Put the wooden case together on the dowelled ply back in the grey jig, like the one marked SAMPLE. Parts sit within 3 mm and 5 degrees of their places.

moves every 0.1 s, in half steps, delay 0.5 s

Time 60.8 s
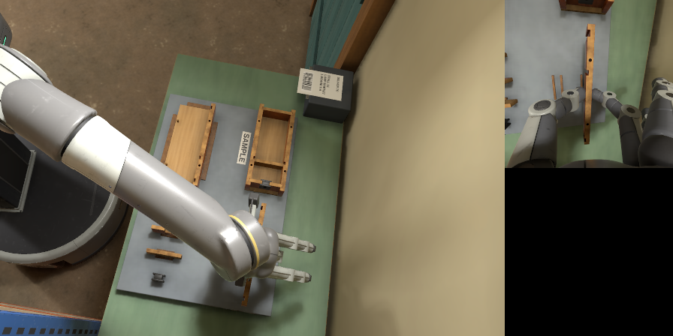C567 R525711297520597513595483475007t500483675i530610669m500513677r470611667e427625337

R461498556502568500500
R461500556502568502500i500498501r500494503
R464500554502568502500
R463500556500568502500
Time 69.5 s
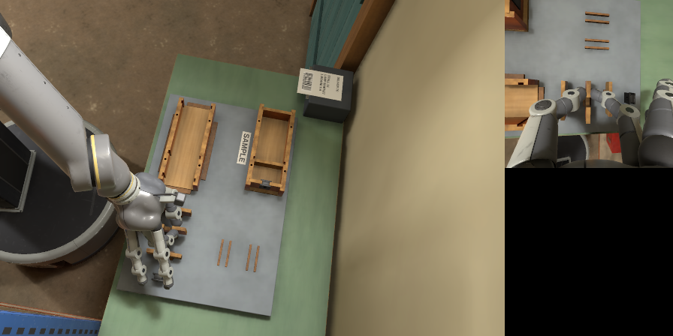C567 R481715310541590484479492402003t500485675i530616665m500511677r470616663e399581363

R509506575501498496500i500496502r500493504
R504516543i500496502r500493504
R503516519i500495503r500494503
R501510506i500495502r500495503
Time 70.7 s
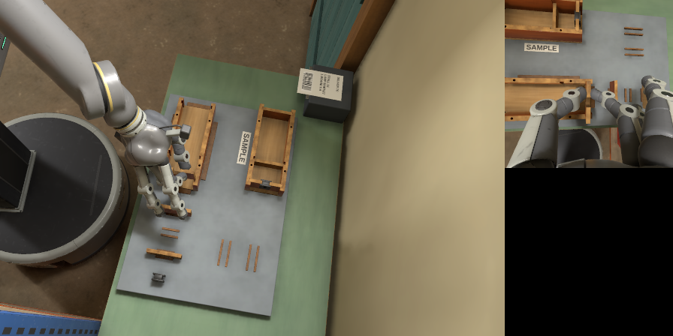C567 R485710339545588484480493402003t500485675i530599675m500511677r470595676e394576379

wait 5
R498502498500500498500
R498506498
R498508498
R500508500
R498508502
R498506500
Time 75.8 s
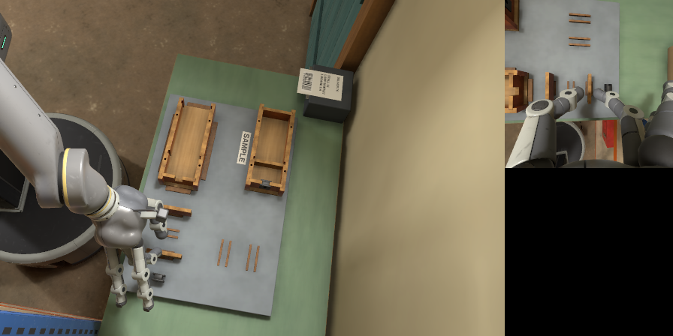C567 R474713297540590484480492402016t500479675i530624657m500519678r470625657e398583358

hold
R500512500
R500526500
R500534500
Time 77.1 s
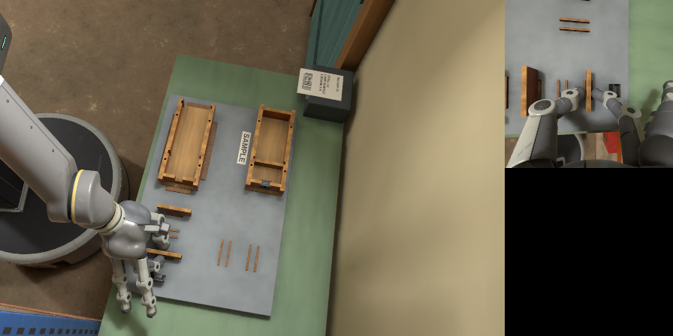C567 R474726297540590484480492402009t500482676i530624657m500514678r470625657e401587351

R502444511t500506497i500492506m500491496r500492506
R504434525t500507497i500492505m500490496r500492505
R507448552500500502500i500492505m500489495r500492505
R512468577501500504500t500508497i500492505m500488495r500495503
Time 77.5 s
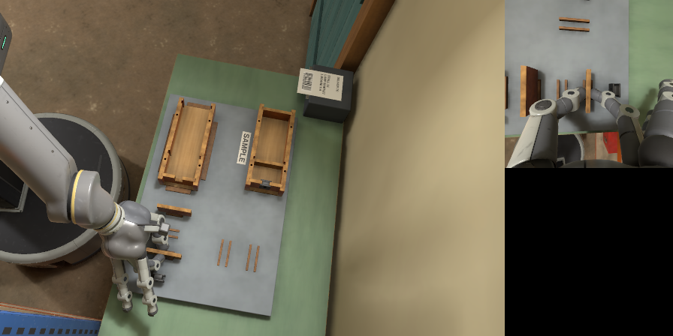C567 R474726297540590484480492402004t500484675i530618662m500511677r470618663e400587352

R516486590501500504500t500509497i500492505m500487495r500494503
R515496592501500504500i500492504r500495503
R513498594501500504500r500495503
R515498594501500504500m500487494r500495502
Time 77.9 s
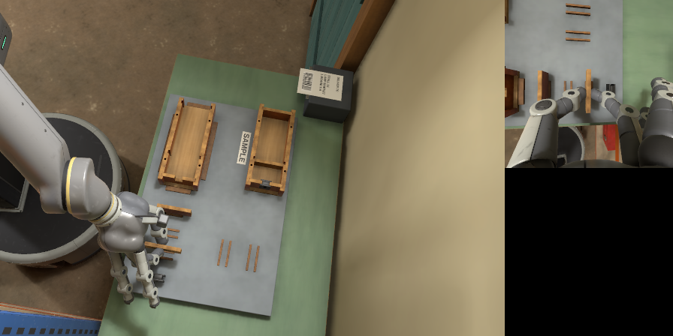C567 R475713301540590484480492402004t500485675i530609669m500511677r470608670e397581363

R515498594501500504500i500496502r500497501
R515498594
R515498594501500504500i500497501r500497501
R512500588
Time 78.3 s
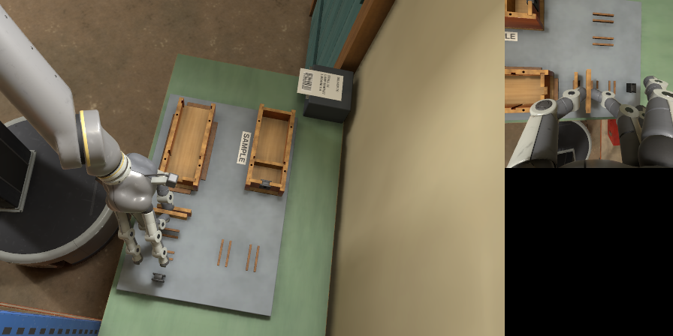C567 R478711321538591485480492402003t500485675i530599674m500511677r470602673e396578376

R511508563502498502500
R506516536
R503516515
R501510504
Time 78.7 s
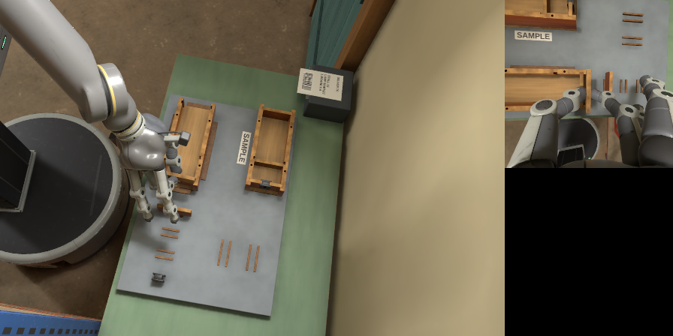C567 R481710342535592485480492402003t500485676i530595676m500511677r470598675e396577389

R500504500
R500504500
R500502500
hold
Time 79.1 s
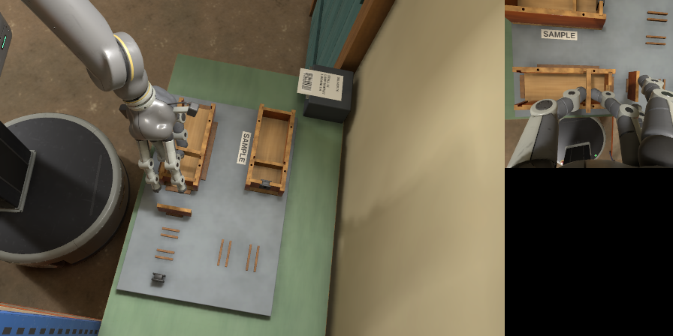C567 R483712354534593486480492402003t500485676i530594676m500511677r470596676e397577394

hold
hold
hold
R500502500
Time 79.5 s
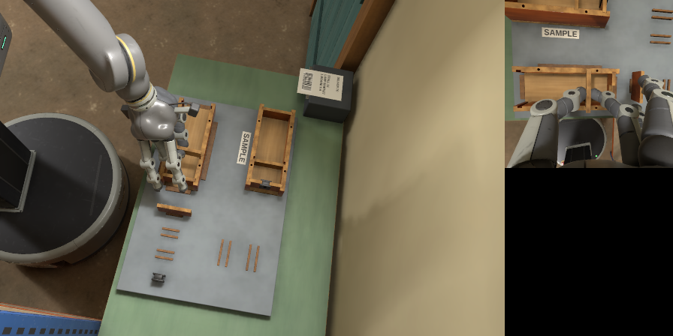C567 R483714354534593486480493402003t500485676i530594676m500511677r470596676e398578393

R498506498
R498508498498500502500
R500508500
R502508500500500500500
R502506498
R502506498
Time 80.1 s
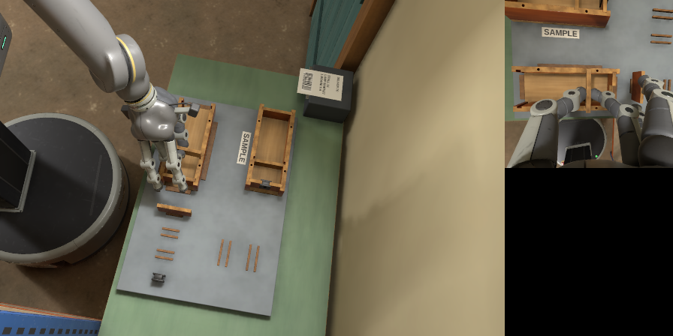C567 R483714354534593486481493402003t500485676i530594676m500511677r470596676e398578393

R500506500
R500506500
R498506500
hold
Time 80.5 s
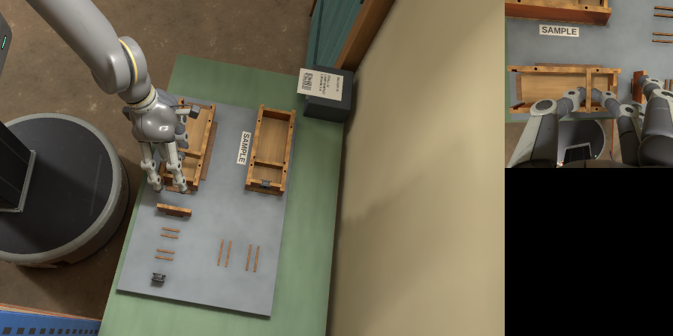C567 R483716354533593486481492402003t500485676i530594676m500511677r470596676e400579393

hold
R500500500
hold
hold
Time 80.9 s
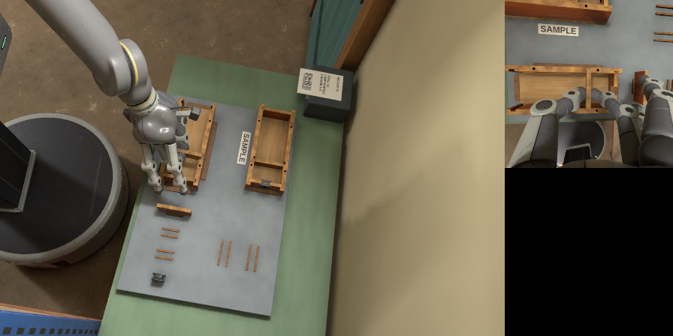C567 R483717354534593486481492402003t500485676i530594676m500511677r470596676e401579393

R498514500499500496500
R498528502498500491500
R498534500498500491500
R498532500499500492500t500506497m500490496
R498520500499500494500t500502499m500497499
R498506500t500499500m500501500
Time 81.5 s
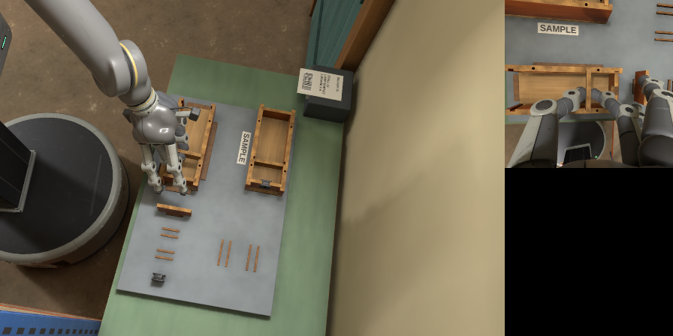C567 R483718354534593486481492402003t500485676i530594676m500511677r470596676e401579392

Rt500498500m500502500
Rt500497500m500503500
R500502500t500496500m500503500
Rt500496500
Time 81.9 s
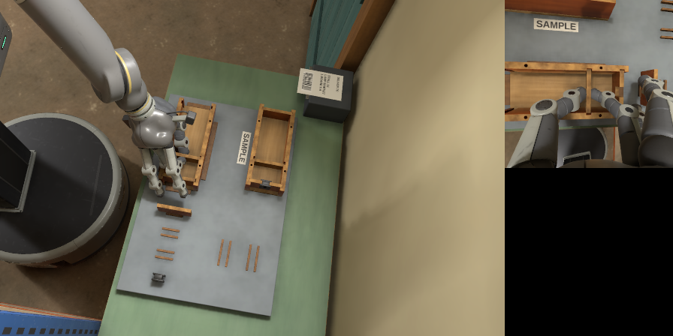C567 R483725354539591484480492402003t500485676i530594676m500511677r470595676e404581386

Rt500496500
Rt500496501
R500498500t500496501
R500482500
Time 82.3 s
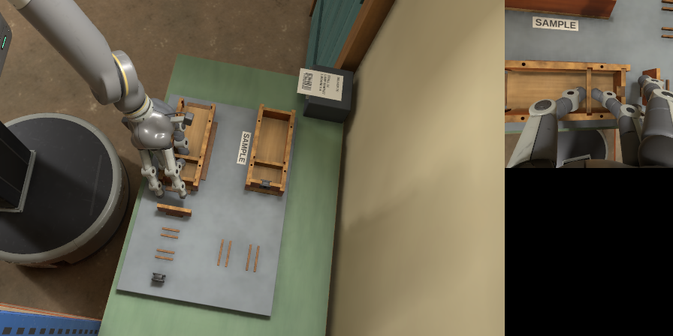C567 R482725354540590484480492402008t500483675i530594676m500514678r470595676e403581385

R500462498i500502499m500501500r500502499
R500440490t500501500i500515492m500502500r500515492
R502428476i500520489r500520489
R504444446m500502500r500520488
R505470420i500515490r500515489
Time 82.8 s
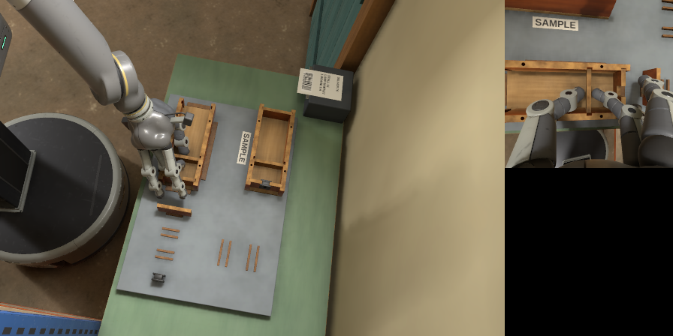C567 R482724354540590484480492402014t500479676i530594676m500516678r470595676e402580386

R505490405i500512491r500510492
R505498405i500510492r500507494
R505506409
R505518420
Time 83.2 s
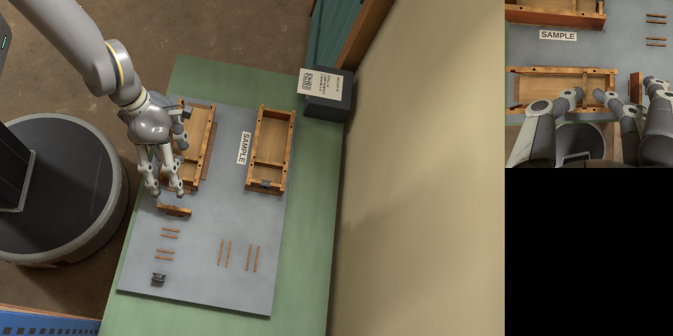C567 R483711350541590484480492402015t500479676i530609669m500517678r470611668e395576389

R503530450r500502498
R499534482
R500520498
R500506502
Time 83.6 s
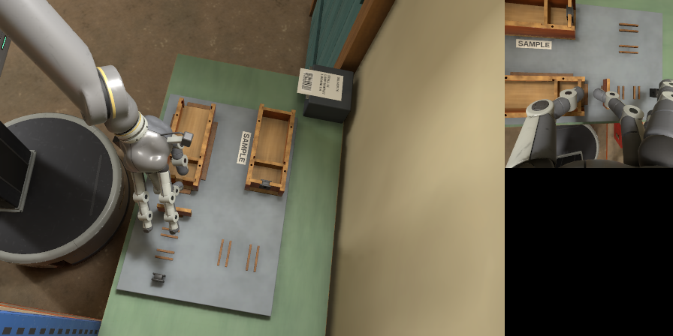C567 R484709330540590484480492402016t500479676i530623659m500518678r470624658e398578378

hold
hold
hold
R500514500
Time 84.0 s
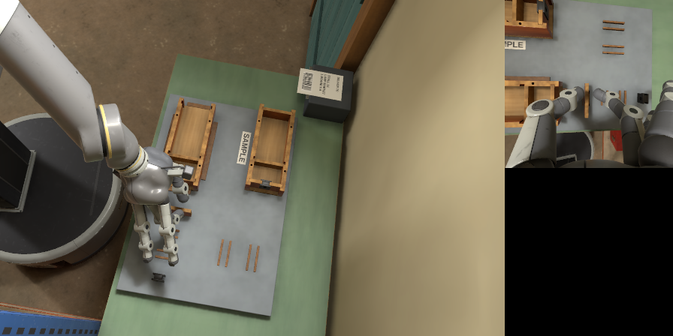C567 R484715321540590484480492402016t500479676i530624657m500518678r470623659e402581371

R500526502
R500532502500502500500
R500528500t500504500m500496500r500502498
R498520500m500495500
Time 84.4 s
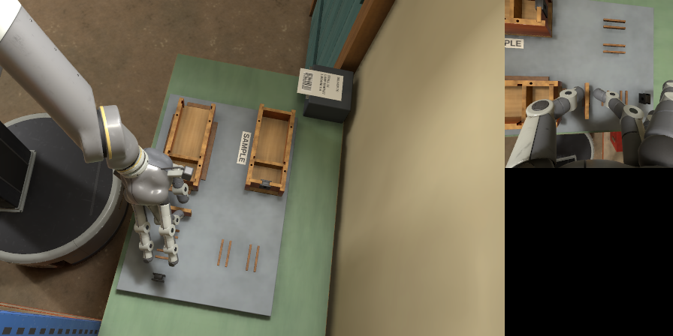C567 R484716321540590484480492402016t500479676i530624657m500518678r470623659e401581371

R498510500t500504500
R500504500t500502500m500497499r500502498
Rt500505498i500496503m500493497r500500499
R500500500t500501499i500500499m500498499r500503498
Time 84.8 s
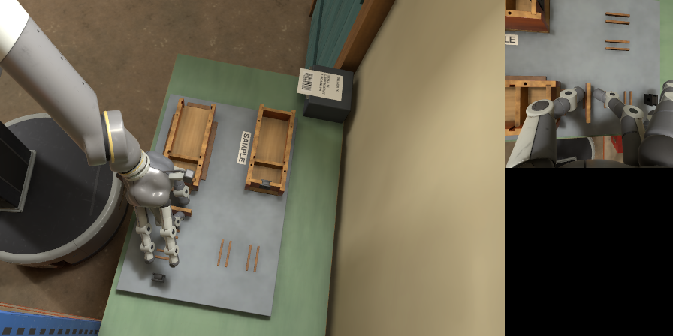C567 R484722321540590484479491403015t500480676i530624657m500518678r470623659e404583368

R500496500t500504499i500497502m500493498r500501499
R500478500t500507498i500494505m500489496r500498501
R499456504t500508497m500487495r500492506
R501438518t500509497i500492506
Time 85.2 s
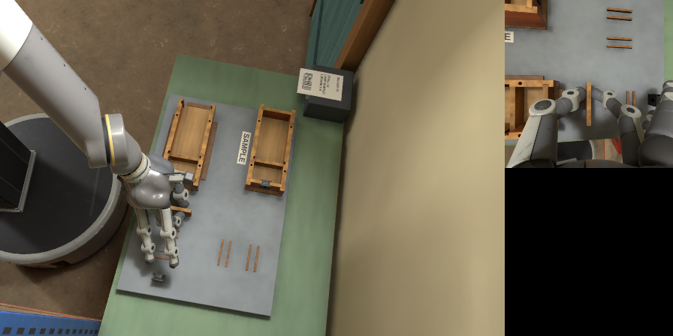C567 R484723321540590484479492403007t500484675i530624658m500513677r470621660e405584367

R506432536i500492506r500492506
R510452567500500498500i500492505r500492505
R513476592i500492505r500492505
R516492603498500498500i500492505r500492505
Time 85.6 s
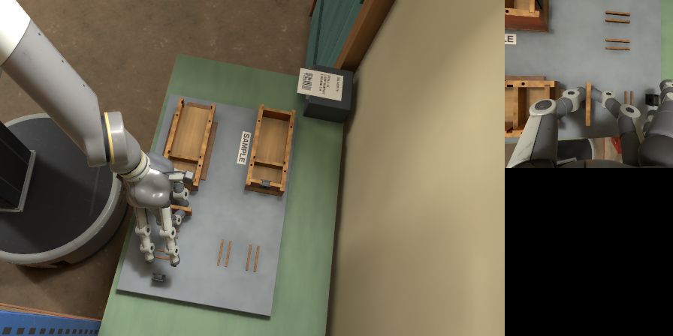C567 R484718321540590484479492403004t500485675i530618662m500511677r470619662e403582370

R515498606i500492505r500492505
R515498606500498498500i500492505r500492505e490496555
R515498606i500491504r500492504e487498546
R515498605500500498500e490500545
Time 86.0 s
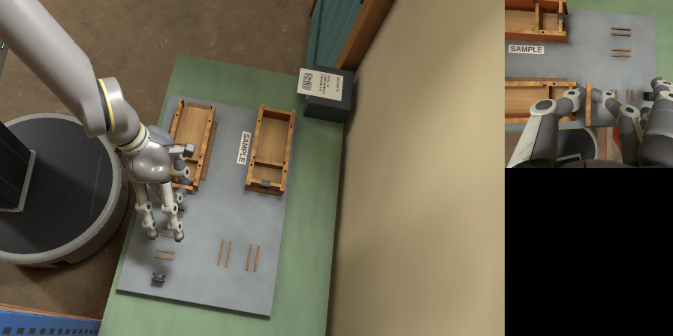C567 R486708335542590484479492403003t500485675i530609668m500511677r470609669e397577383

R515498606500500498500i500495502r500496502e491502549
R515498605500500498500r500497501e492504555
R514500598500500498500
R511510575500500498500
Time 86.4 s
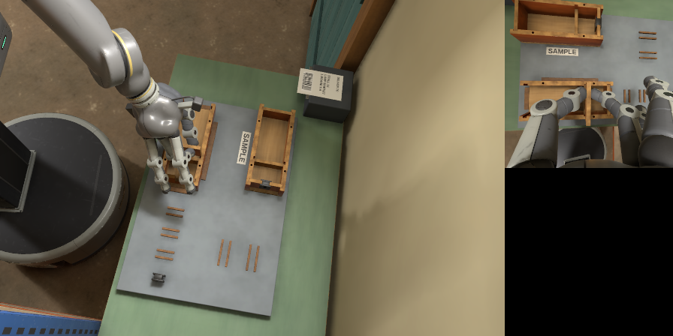C567 R489707358543589484480492402003t500485675i530600674m500511677r470600674e394576395

R506516546
R503514519
R501510504
R500506500
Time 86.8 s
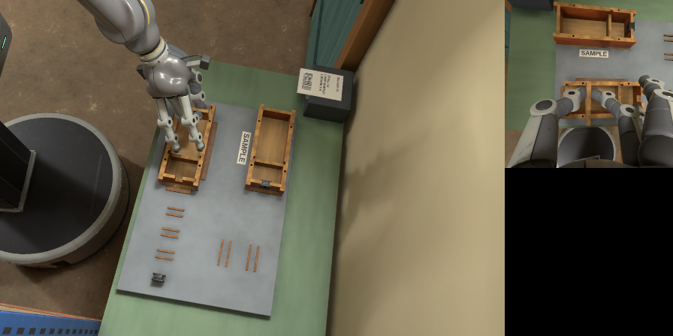C567 R493707381544588484480492402003t500485675i530595676m500511677r470595676e392577407

R500504498
hold
hold
hold
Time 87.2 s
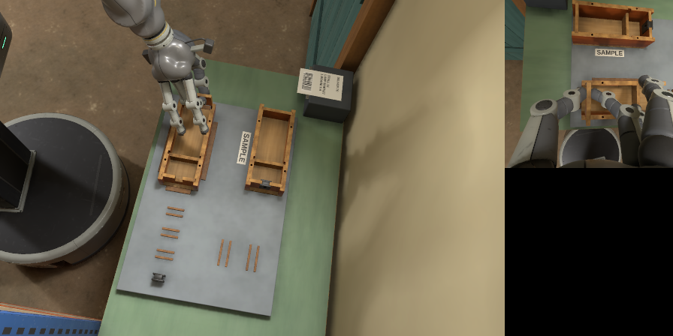C567 R494710387545588484480492402003t500485675i530595676m500511677r470595676e394579412

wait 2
R498504500
R498506500
R498508500
R500508500
R498508500
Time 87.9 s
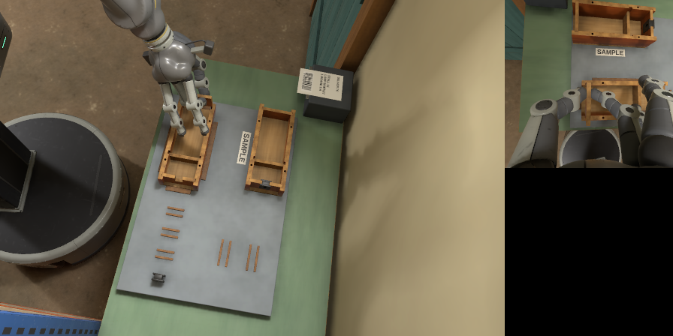C567 R494710387545588484480493402003t500485675i530595676m500511677r470595676e394579412

R498506500
R498506500
R500506500
R500508500
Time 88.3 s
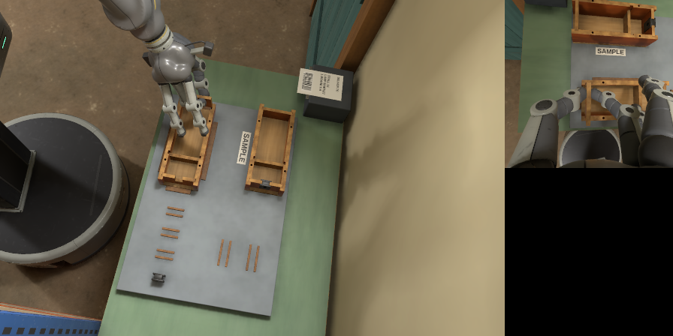C567 R493712387545588484480493402003t500485675i530595676m500511677r470595676e395580412

R500506500
R500504500
hold
hold
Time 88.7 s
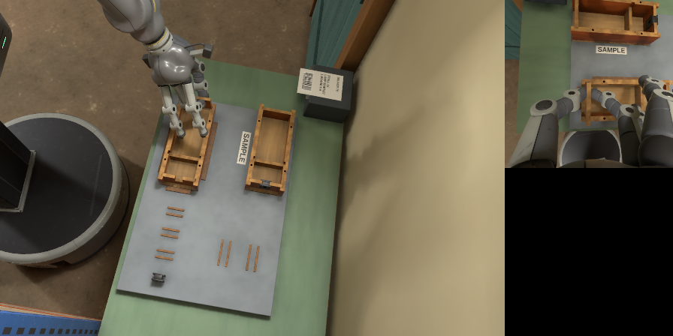C567 R493713387545588484480493402003t500485675i530595676m500511677r470595676e396580412

hold
hold
R502514500503500505500
R504528499502500509500
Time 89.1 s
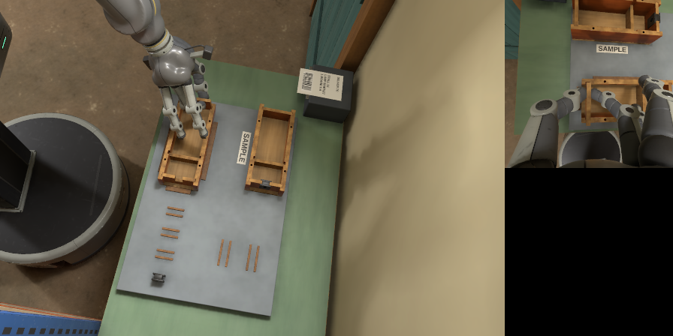C567 R493715387545588484480493402003t500485675i530595676m500511677r470595676e397581412

R505534497502500511500
R502530500502500511500t500506498m500491497
R502518500t500502499m500497499
Rt500499500m500501500
